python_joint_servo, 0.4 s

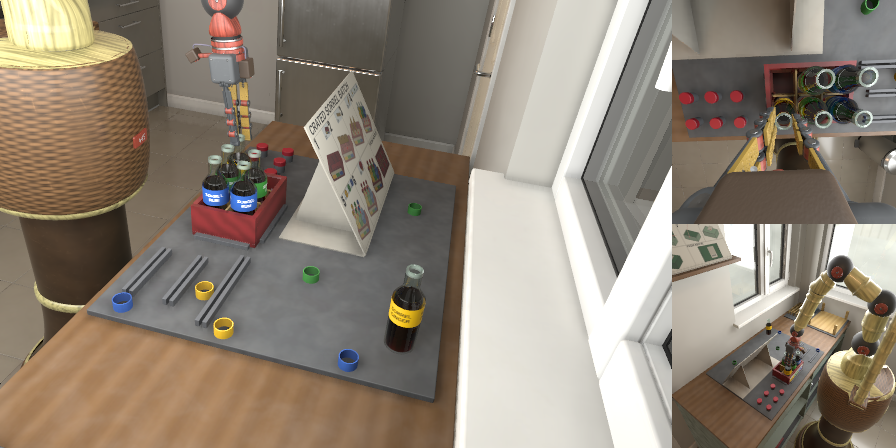R joints -2 0 53 111 -4 10 10, 426 8 188, 11 -1 -99, -10 -100 0, 25. Torso joints 411. Base. Camera 747 -1034 649, -7 84 -53, 99 14 9
arm.servo_j([-0.026, -0.002, 0.921, 1.929, -0.061, 0.183, 0.182])
arm.gripper.move(0.025)
torso.move(0.411)
base.move(0.000, 0.000, 0.000)

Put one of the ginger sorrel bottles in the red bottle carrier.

arm.servo_j([-0.028, -0.002, 0.920, 1.928, -0.064, 0.185, 0.187])
arm.gripper.move(0.044)
